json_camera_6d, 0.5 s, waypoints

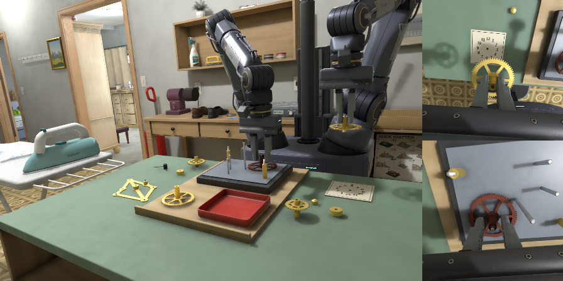R 146 47 843, 8 97 22, -84 -5 53, 26. L 326 -54 710, 8 97 22, -84 -5 53, 11. Base. Camera 311, -8 -97 -22
{"right": {"position": [0.146, 0.047, 0.843], "rotation": [-0.529, 0.230, -0.817, -0.845, -0.050, 0.533], "gripper": 0.026}, "left": {"position": [0.326, -0.054, 0.710], "rotation": [-0.529, 0.233, -0.816, -0.845, -0.053, 0.533], "gripper": 0.011}, "base": [0.000, 0.000, 0.000]}

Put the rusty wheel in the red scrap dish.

{"right": {"position": [0.146, 0.046, 0.843], "rotation": [-0.532, 0.231, -0.815, -0.843, -0.051, 0.535], "gripper": 0.000}, "left": {"position": [0.326, -0.054, 0.710], "rotation": [-0.529, 0.233, -0.816, -0.844, -0.051, 0.533], "gripper": 0.000}, "base": [0.000, 0.000, 0.000]}
